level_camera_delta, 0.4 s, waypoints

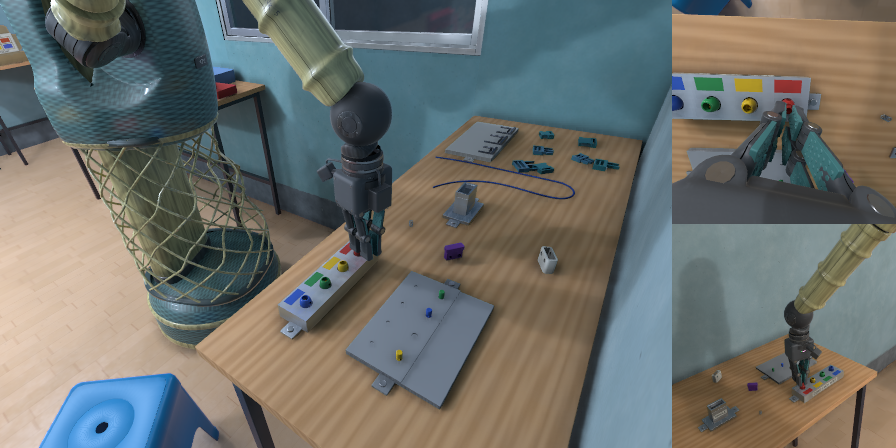R 23 407 521, 0 100 0, 79 0 61, 7. Camera 465, -4 57 82, 100 7 0

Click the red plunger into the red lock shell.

R500501500500500500510
